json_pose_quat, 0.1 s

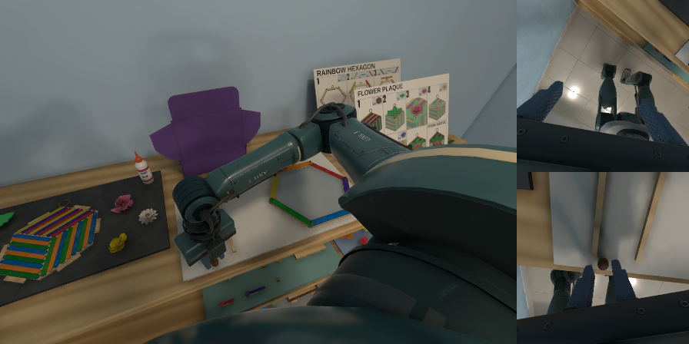R 340 -135 40, 0 -1 -100, 0 -100 1, 26. L 275 220 332, 0 0 -100, 0 -100 0, 110. Base. Head -41 42. Camera 92 -55 525, 56 -49 -67, -66 -75 0
{"right": {"position": [0.340, -0.135, 0.040], "rotation": [0.003, 1.000, -0.001, 0.001], "gripper": 0.026}, "left": {"position": [0.275, 0.220, 0.332], "rotation": [0.000, 1.000, 0.000, 0.000], "gripper": 0.110}, "base": [0.000, 0.000, 0.000], "head": [-0.721, 0.736]}

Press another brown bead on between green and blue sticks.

{"right": {"position": [0.340, -0.135, 0.031], "rotation": [0.001, 1.000, -0.004, -0.001]}}
